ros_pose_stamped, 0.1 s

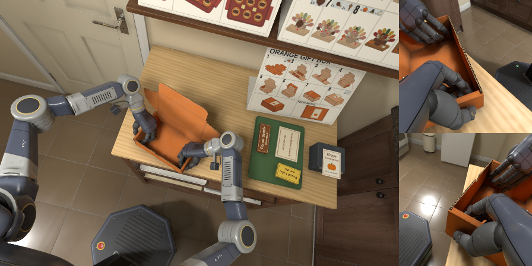R 467 -80 943, -43 2 -90, -11 99 7, 2, tips 23 40 123, 26 59 126, 4 56 124, -12 53 120, -28 52 109. L 475 140 951, -42 12 -90, 7 99 10, 18, tips 15 -31 123, 21 -62 127, 4 -66 125, -13 -67 123, -28 -89 109. Base. Camera 269 -149 1876, 35 9 -93, 47 -88 9
right_pose: {position: {x: 0.4675, y: -0.0799, z: 0.9428}, orientation: {x: 0.062, y: -0.973, z: -0.022, w: 0.220}}
right_gripper: {position: 0.0020}
right_thumb: {thumb_x: 0.0228, thumb_y: 0.0402, thumb_z: 0.1229}
right_index: {index_x: 0.0258, index_y: 0.0588, index_z: 0.1263}
right_middle: {middle_x: 0.0042, middle_y: 0.0556, middle_z: 0.1242}
right_ring: {ring_x: -0.0116, ring_y: 0.0528, ring_z: 0.1204}
right_little: {little_x: -0.0277, little_y: 0.0523, little_z: 0.1090}
left_pose: {position: {x: 0.4754, y: 0.1395, z: 0.9507}, orientation: {x: -0.023, y: -0.975, z: -0.058, w: 0.214}}
left_gripper: {position: 0.0180}
left_thumb: {thumb_x: 0.0150, thumb_y: -0.0309, thumb_z: 0.1234}
left_index: {index_x: 0.0207, index_y: -0.0620, index_z: 0.1269}
left_middle: {middle_x: 0.0039, middle_y: -0.0658, middle_z: 0.1246}
left_ring: {ring_x: -0.0130, ring_y: -0.0667, ring_z: 0.1231}
left_little: {little_x: -0.0277, little_y: -0.0890, little_z: 0.1091}
base: {forward: 0.0000, left: 0.0000, turn_left: 0.000}

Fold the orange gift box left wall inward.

right_pose: {position: {x: 0.4662, y: -0.0815, z: 0.9353}, orientation: {x: 0.057, y: -0.974, z: -0.020, w: 0.218}}
right_gripper: {position: 0.0000}
right_thumb: {thumb_x: 0.0201, thumb_y: 0.0680, thumb_z: 0.1090}
right_index: {index_x: 0.0200, index_y: 0.0380, index_z: 0.1174}
right_middle: {middle_x: 0.0046, middle_y: 0.0487, middle_z: 0.1208}
right_ring: {ring_x: -0.0114, ring_y: 0.0508, ring_z: 0.1196}
right_little: {little_x: -0.0278, little_y: 0.0524, little_z: 0.1090}
left_pose: {position: {x: 0.4769, y: 0.1425, z: 0.9502}, orientation: {x: -0.023, y: -0.974, z: -0.055, w: 0.218}}
left_gripper: {position: 0.0000}
left_thumb: {thumb_x: 0.0190, thumb_y: -0.0599, thumb_z: 0.1114}
left_index: {index_x: 0.0197, index_y: -0.0369, index_z: 0.1169}
left_middle: {middle_x: 0.0039, middle_y: -0.0593, middle_z: 0.1224}
left_ring: {ring_x: -0.0120, ring_y: -0.0587, ring_z: 0.1201}
left_little: {little_x: -0.0277, little_y: -0.0870, little_z: 0.1101}
base: {forward: 0.0000, left: 0.0001, turn_left: 0.000}
